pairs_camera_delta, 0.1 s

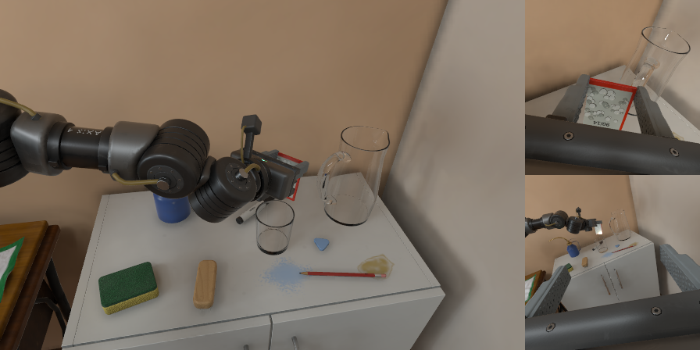R 100 344 -45, 11 -55 83, 99 15 -4, 110. L 49 -26 644, 51 -23 83, 84 36 -41, 55. Camera 572, 4 -79 -61

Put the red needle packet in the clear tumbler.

R: position x=+0 y=+0 z=+0 | L: position x=-2 y=+11 z=+5 rotation rx=+0.5 ry=+0.0 rz=-0.6 grip=-4
